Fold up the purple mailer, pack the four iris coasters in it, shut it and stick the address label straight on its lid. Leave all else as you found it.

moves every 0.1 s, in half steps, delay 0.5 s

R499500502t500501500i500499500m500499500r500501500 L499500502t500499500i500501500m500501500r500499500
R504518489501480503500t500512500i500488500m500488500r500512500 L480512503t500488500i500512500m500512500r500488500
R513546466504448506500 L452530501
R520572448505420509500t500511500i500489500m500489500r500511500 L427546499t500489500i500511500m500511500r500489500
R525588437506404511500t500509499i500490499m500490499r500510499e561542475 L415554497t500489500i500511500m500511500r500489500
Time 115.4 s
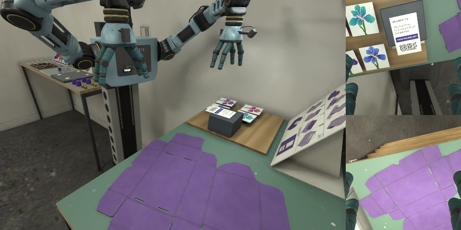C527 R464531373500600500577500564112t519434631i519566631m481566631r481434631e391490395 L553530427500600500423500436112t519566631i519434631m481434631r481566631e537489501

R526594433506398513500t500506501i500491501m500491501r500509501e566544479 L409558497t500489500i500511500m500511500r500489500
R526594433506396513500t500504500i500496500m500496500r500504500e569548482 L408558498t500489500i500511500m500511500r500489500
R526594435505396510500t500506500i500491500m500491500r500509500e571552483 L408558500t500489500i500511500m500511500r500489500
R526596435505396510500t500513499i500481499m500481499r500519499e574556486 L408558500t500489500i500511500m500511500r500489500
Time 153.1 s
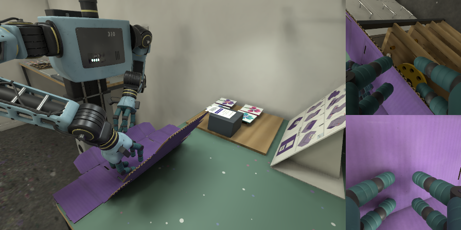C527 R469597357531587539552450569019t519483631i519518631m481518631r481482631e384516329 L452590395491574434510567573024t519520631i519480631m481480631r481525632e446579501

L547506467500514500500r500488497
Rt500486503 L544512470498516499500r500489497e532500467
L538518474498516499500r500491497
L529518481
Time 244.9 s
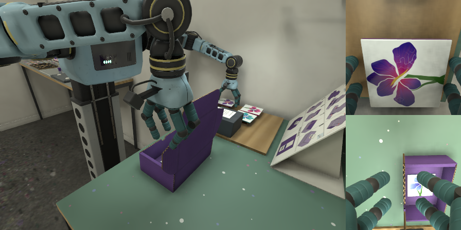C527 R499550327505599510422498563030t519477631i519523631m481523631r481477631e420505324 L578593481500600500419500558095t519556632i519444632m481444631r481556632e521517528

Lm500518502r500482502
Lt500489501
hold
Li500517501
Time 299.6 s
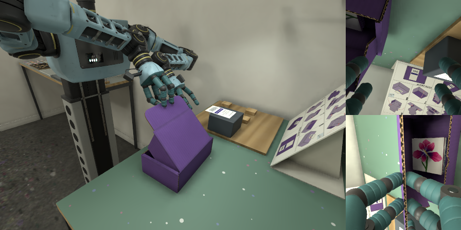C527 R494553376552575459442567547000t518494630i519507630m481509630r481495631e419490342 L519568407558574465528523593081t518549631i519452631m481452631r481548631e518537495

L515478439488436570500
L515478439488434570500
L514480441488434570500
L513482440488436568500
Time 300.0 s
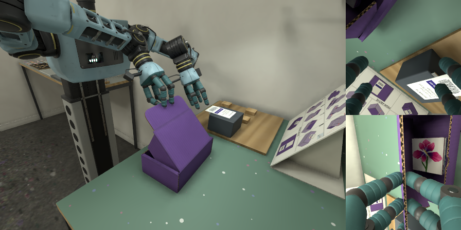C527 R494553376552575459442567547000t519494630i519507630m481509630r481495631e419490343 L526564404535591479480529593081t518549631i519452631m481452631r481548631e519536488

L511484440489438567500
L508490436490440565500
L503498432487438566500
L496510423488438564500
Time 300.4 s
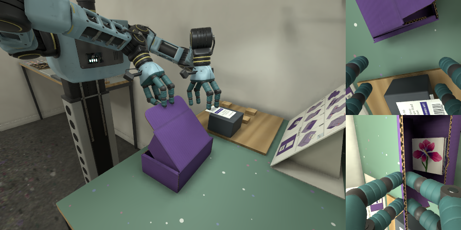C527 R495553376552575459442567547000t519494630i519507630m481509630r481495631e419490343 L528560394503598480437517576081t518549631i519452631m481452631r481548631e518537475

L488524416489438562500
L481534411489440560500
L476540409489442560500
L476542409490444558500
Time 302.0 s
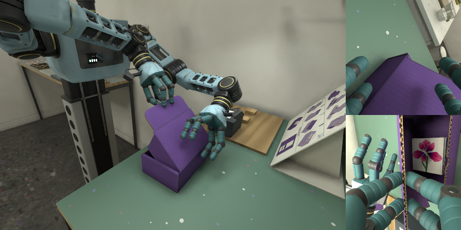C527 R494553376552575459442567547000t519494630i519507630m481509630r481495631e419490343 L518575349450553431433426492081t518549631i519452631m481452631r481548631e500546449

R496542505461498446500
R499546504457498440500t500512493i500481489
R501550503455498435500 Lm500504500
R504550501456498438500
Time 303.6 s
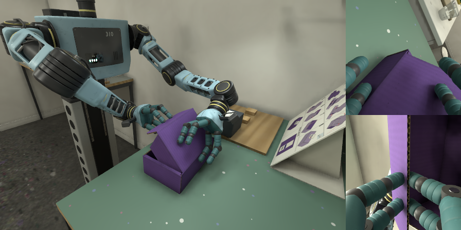C527 R495570376581484443514599491000t519495629i519509631m481509630r481494630e433527353 L517577348451553431432427493081t518549631i519452631m481451631r481548631e500547450

Rm500478487r500521489
Rt500508496i500480489m500481489r500518491
R503508493505500509500t500503499i500491496m500492496r500508497e489504489 Lm500505500
R502514490509500516500t500499500i500501500m500501500r500499500e477506476
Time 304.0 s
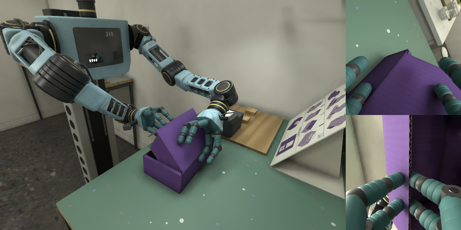C527 R496571375580482443515598490000t519495629i519509631m481509631r481494630e432529353 L517577348451553431432427493081t518549631i519452631m481451631r481548631e500547450

R503516488515502527500t500497500i500503500m500503500r500497500e466506465
R502512490520502536500t500495500i500504499m500504499r500496500e458502458 Lm500505500
R502506494527500541500t500485501i500512499m500513499r500485500e458494458 L495500502500500500500
R501504496531500542500t500480501i500516498m500517499r500482499
R501504498532500545500t500485501i500513499m500513500r500482499
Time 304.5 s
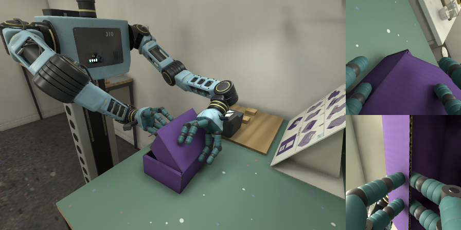C527 R496571375581483443514599491000t519495629i519510631m481510631r481494630e431530352 L517577348451553431432427493081t518549631i519452631m481452631r481548631e500547450

R500504500533500547500t500493501i500506500m500505500r500485499 L494500504501502498500
R497506501534500550500 L494500504499504497500
R497508503536500551500t500501500i500497500m500497500r500500501 L493500506498504495500m500503500
R494512504536500546500t500506499i500491498m500491498r500512499 L491500505494504489500
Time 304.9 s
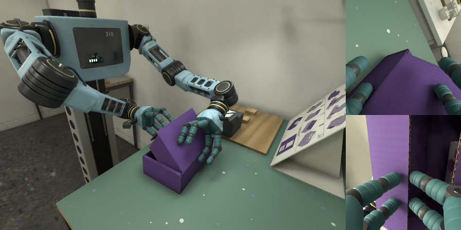C527 R496574374581506442494600503017t519485630i519518631m481518631r481483631e425530346 L517577348451553431432427493081t518549631i519452631m481453631r481548631e500547450

R491518507531500542500t500511497i500485496m500485496r500521497 L491500507489506485500
R490524509524500533500t500511497i500484495m500484495r500521496 L490502509486506480500
R490528509517500522500t500496501i500505501m500506501r500498501 L489502511483504476500
R493522508510500513500t500490503m500511503r500491503 L490502509486502480500m500501500
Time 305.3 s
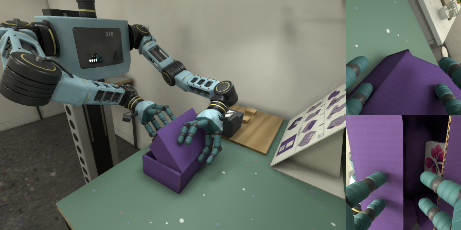C527 R496575374575537446469593521039t518472631i519527631m481527631r481467630e420525341 L517577348451553431431428494081t518549631i519452631m481453631r481548631e500547450

R496514505506500507500t500487504 L493500508491500486500
Rt500489503
Rt500491502i500503501 Lm500499500
Lm500498500
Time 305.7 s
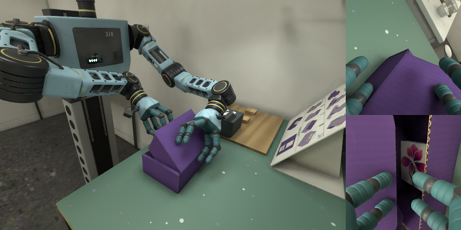C527 R494579375564561453450579535014t518484628i519514627m481513627r481485628e418524339 L516577349453553429425434500081t518549631i519452631m481454631r481549631e500551454

hold
Rt500494500 Lm500498500r500498500
Lr500498501
R500504500499500497500 L496504505498502495500
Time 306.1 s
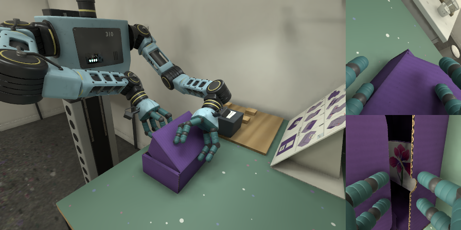C527 R493582376561565455447576537034t518475631i519525630m481525631r481475631e418525339 L515577350457552426421439503081t518549631i519452631m481454631r481549631e499554456

R501514503496500494500t500496500 L494504504492504486500
R499524504494502493500 L493506506485504477500
R496530505493502491500t500497500e511514511 L491506507480502469500
R491528507495500491500e507514509 L490508509477502465500r500497500
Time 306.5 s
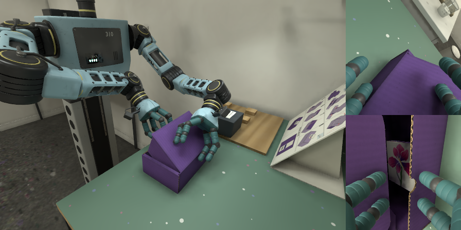C527 R493582376561565456447576538038t518472631i519526631m481526631r481474631e418525339 L515577350457552426421439503081t518549631i519452631m481453631r481549631e499554456

R484518513t500498501 L490508509478502468500
R473504520 L489508506480502469500
R464490527t500498501 L491508507480500469500r500495500
R455472532t500498501 L490510509478500468500
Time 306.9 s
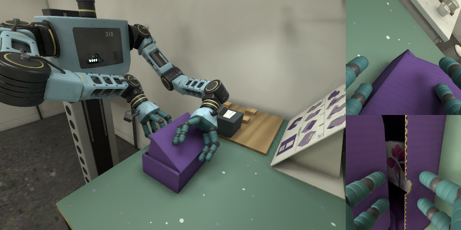C527 R493585376563562453450578536038t519472631i519526631m481526631r481474631e419527341 L515577350461551423416447507081t518549631i519452631m481452631r481549631e498557459

R452456535t500499500 L490510509477500465500
R460454532t500503499 L490512509475500465500r500494500
R475468520 L491510507477500465500
L493510508478500468500r500494501
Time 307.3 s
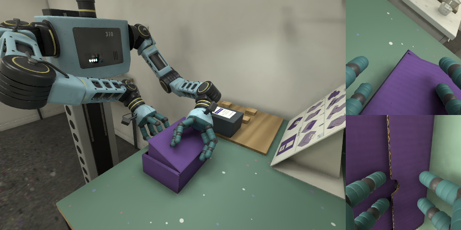C527 R489587379565560453452580535038t519472632i519526631m481526631r481474631e420528341 L513578351470547417408463513081t518549631i519452631m481452631r481550631e496562464

L496510505480500473500
L496508505485500479500
hold
L499502502497500492500
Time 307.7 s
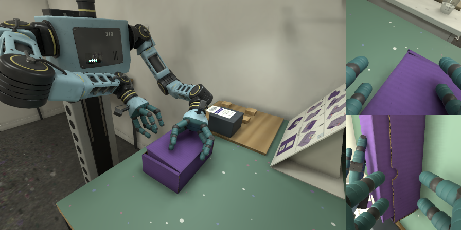C527 R483580383565560453451580535037t519473631i519526631m481526631r481474631e420527341 L512579352478541411403483516081t518549631i519452631m481452631r481549631e492567470

hold
hold
hold
hold
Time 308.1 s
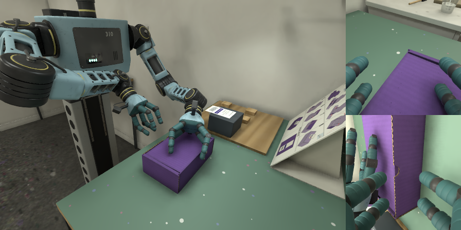C527 R483580384565560453451580535036t519474631i519526631m481526631r481474631e420527341 L511580352482535408402496517081t518549631i519452631m481452631r481548631e490569473

hold
R500500500
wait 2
R489476479t500512500i500488500m500488500r500512500 L502486505t500487500i500512500m500512500r500487500
R481452456 L506468513500500494500r500488500
R480440436504500506500t500512500i500488500m500488500r500512500 L506460541503496482500t500488500i500512500m500512500r500489500
R486440426508500514500t500503499i500494498m500494498r500506498 L502464572509492467500t500488500i500512500m500512500r500488500
R505454416519502529500t500510496i500484494m500485494r500516494 L499476607513486449500t500488500i500512500m500512500r500488500
R525468404530502544500t500503499i500495498m500495498r500505498 L498482630518482438500t500488500i500512500m500512500r500488500
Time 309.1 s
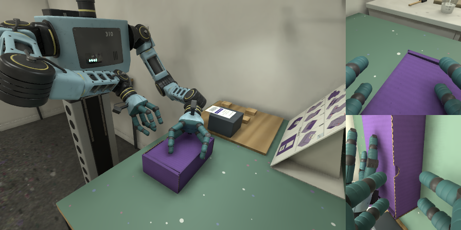C527 R483580384565560453451580535036t519474631i519526631m481526631r481474631e419527341 L511580352482534408402496517080t518548631i519452631m481452631r481548631e490569473

R541480396540502557500t500508498i500489496m500488496r500512496 L500488642518480432500t500493500i500512500m500512500r500489500
R549484392549502562500t500497502i500505503m500505503r500495503 L501492646520480428500t500494499i500509498m500509498r500490498
R553486392552502565500t500501500i500499500m500498500r500502500 L503496645520478426500t500496500i500504500m500504500r500495500
R554488394552502563500t500496502i500506503m500505502r500495502 L507498642521478424500t500493498i500509497m500509497r500490497
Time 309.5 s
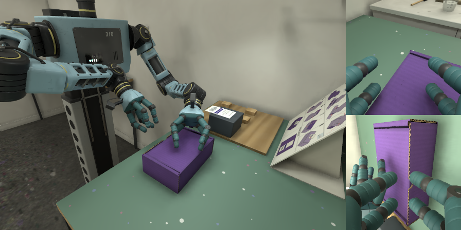C527 R480571373562564455447576537012t519486631i519514631m481513631r481486631e407518333 L512575360490539409401508514050t518532631i519466631m481466631r481533631e492570483

R551490402549502560500 L511502625519480430500t500488496i500518493m500519493r500482493
R546492409545502556500m500504502 L515506609517482436500t500498500i500504499m500504499r500496499
R537494428536500544500 L521512600516482437500t500504502i500495502m500495502r500506502
R520498459523500528500 L528518603518480432500
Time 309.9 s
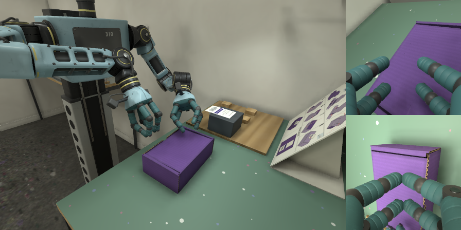C527 R486569355535589471428546552000t519491630i519507629m481508629r481492629e403512331 L514573383517547413410544506027t518522631i519479631m481479631r481521631e487570505

R504500484510500513500 L533522607518478427500e402482569
R497500497 L534524612519476424500e379484556
L532524609520478428500e374486541
L536522600518482443500e392484529
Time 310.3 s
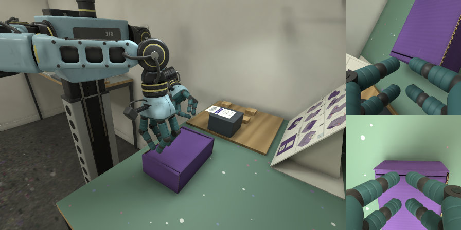C527 R494568339501600497420503560007t519488631i519511631m481511631r481489630e419512339 L516574404544543421433574503009t518514629i519489627m481490627r481510628e478566522

L542518590515488463500
L549512579
L542506564
L528500539
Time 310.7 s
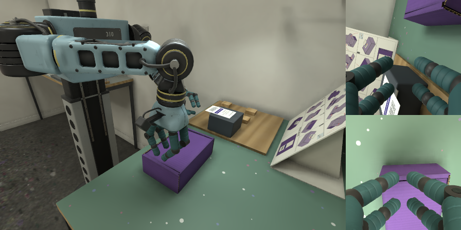C527 R496567336493600505420491559008t519488631i519512631m481512631r481489630e423512342 L523577421568527431467594505024t518520631i519480631m481480631r481520631e461563533

L512498520
hold
hold
hold
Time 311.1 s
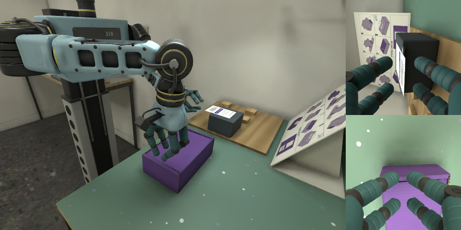C527 R496567336493600505420492559008t519488631i519512631m481512631r481489630e424512342 L531579436576517437486598510024t518520631i519480631m481480631r481520631e453559538

hold
hold
R496498500 L498500499
L498502499
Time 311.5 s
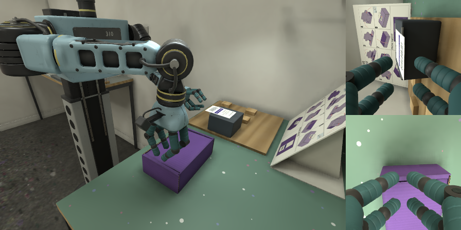C527 R496567336493600504420492559008t519488631i519512631m481512631r481489630e424512342 L533579439576517438487599510024t518520631i519480631m481480631r481520631e452558539

hold
L498500499
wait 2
L513504488
L529508475
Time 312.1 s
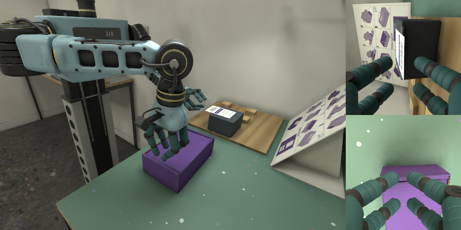C527 R496567336493600504420492559008t519488631i519512631m481512631r481489630e423512342 L533579439577517438487599510024t518520631i519480631m481480631r481520631e452558538

L542508465
L544508464
L538504470e560514478
L529500475502500501500
L517498485
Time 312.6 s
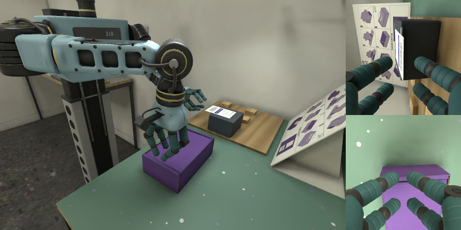C527 R496567336493600504420492559008t519488631i519512631m481512631r481489630e423512342 L534580438577517438487599510024t518520631i519480631m481480631r481520631e455560537

hold
L501498498
hold
hold
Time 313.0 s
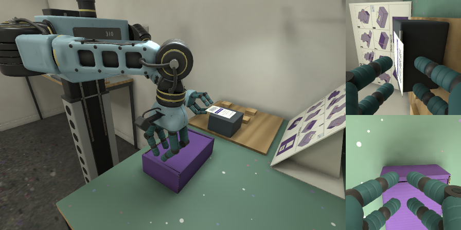C527 R496567336493600504420492559008t519488631i519512631m481512631r481489630e423512342 L542581432577517438487599510024t518520631i519480631m481480631r481520631e464563533

Lt500495500i500504500m500504500r500495500
hold
Lt500495500i500504500m500504500
Lt500495500i500504500m500504500r500495500
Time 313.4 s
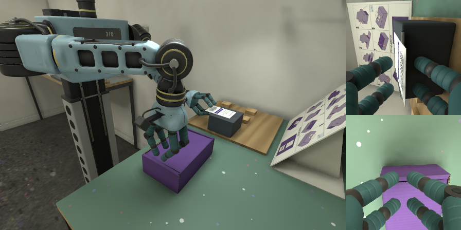C527 R496567336493600504420492559008t519488631i519512631m481512631r481489630e423512342 L543581431577517438486598511024t518520631i519480631m481480631r481520631e466563533

Lt500495500i500504500m500504500r500495500
Lt500495500i500504500m500504500r500495500
Lt500495500i500504500m500504500r500495500
Lt500495500i500504500m500504500r500495500
Lt500495500i500504500m500504500r500495500
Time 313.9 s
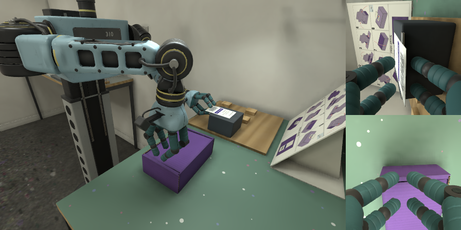C527 R496567336493600504420492559008t519488631i519512631m481512631r481489630e423512342 L543581431577517438486598511016t518515631i519484631m481484631r481516631e466563533

Lt500496500i500504500m500504500r500495500
Li500504500m500504500r500496500
Lt500499500i500499500m500504500
Lt500497498i500503498m500504498r500496498
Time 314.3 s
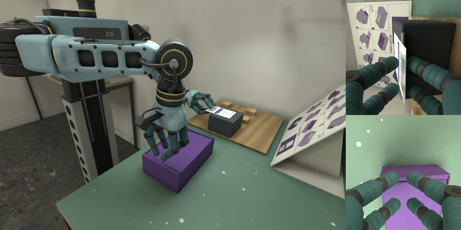C527 R496567336493600504420492559008t519488631i519512631m481512631r481489630e423512342 L543581431577517438486598511005t518509631i519488631m481488631r481510631e466563533

Lt500494497i500508496m500508496r500491496
Lt500491495i500514494m500513493r500487493
Lt500492496
Li500512495
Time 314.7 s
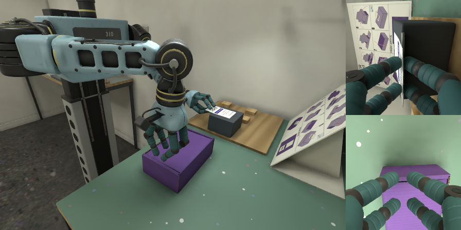C527 R496567336493600504420492559008t519488631i519512631m481512631r481489630e423512342 L543581431577517438486598511000t518506632i519491631m481491631r481506631e466563533

L497494501499500497500
L497490501497500497500
L497480501
L497472501
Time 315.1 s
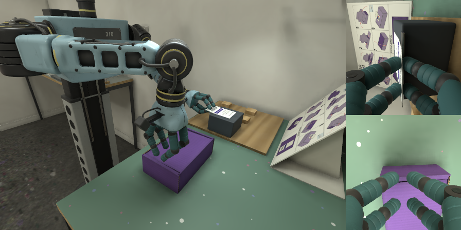C527 R496567336493600504420492559008t519488631i519512631m481512631r481489630e423512342 L543581431577517438486598511000t518504630i519492630m481492631r481505631e466563533

L497460501500500500500
L496452499501500503500
L487446484502500505500
L474444466506500507500
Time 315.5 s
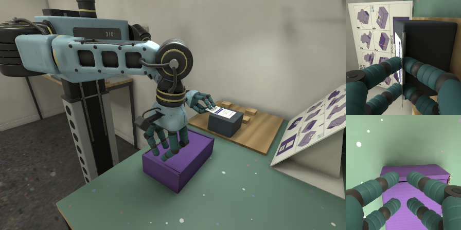C527 R496567336493600504420492559008t519488631i519512631m481512631r481489630e423512342 L543580431577516438487599510000t518504630i519492630m481492630r481504630e466563532

L460452443507498509500
L448462424510498513500
L441472410511498515500e543552407
L436480400513498516500e533560384
